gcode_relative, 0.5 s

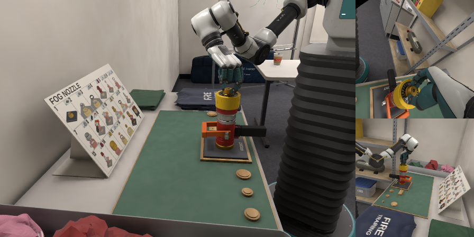R 533 -268 248, 0 1 -100, 25 97 1, 22, tips 15 29 124, 24 66 125, 6 66 125, -10 40 66, -21 39 59. Base. Camera 1241 59 490, -72 -55 -42, -60 80 -2

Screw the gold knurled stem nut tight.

G91 G1 X0.4 Y0.5 Z-0.2 A-0.4 B0.2 C-21.4 S2.7
M100 (thumb) 1.6 16.0 -5.3
M100 (index) -1.0 -7.1 -1.6
M100 (middle) -0.5 -7.5 -2.8
M100 (ring) -0.1 0.0 -1.9
M100 (little) 0.3 -0.1 -2.0
